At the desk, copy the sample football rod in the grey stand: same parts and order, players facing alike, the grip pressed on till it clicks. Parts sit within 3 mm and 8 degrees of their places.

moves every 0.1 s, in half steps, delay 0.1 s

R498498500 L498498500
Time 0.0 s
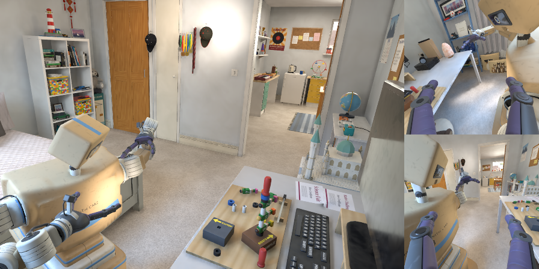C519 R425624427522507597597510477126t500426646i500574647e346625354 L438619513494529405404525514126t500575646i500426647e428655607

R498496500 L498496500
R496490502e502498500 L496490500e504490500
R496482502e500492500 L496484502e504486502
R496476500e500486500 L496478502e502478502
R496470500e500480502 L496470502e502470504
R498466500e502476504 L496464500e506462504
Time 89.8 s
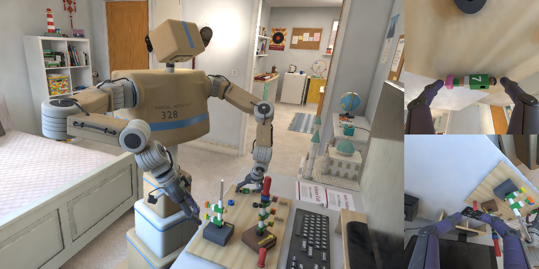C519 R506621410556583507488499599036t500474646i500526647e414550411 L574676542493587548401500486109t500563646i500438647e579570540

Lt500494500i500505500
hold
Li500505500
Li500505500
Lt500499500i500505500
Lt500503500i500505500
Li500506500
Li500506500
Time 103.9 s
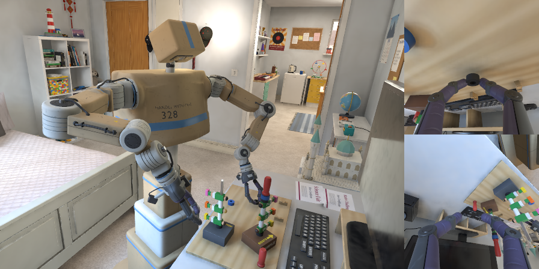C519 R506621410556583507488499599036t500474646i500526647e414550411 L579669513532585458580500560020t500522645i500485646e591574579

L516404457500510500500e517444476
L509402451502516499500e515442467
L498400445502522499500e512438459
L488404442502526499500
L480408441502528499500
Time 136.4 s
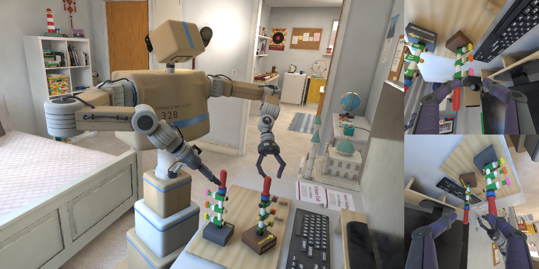C519 R518602437567569527462500593055t500464646i500535646e416548411 L581621481503570428600500504041t500529646i500471647e595556583

hold
hold
hold
hold
hold
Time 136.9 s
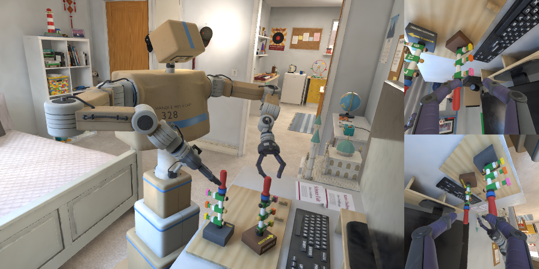C519 R518602437567569527462500593055t500464646i500535646e416548411 L581621481503570428600500504041t500529646i500471647e595556583

done
